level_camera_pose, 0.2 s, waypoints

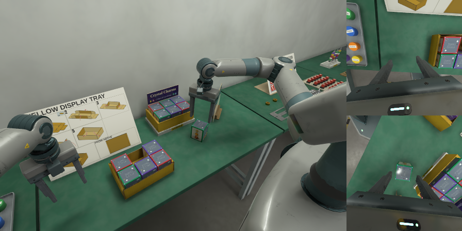R 138 568 724, 0 100 1, -86 -1 51, 87. L -342 556 331, 0 100 0, 72 0 69, 84. Base. Camera 1503, 0 61 79, 100 0 0
R535642431500600501414499551087 L414639333500600500572500569084 B500500500

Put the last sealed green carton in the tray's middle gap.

R535647431500600501414499551084
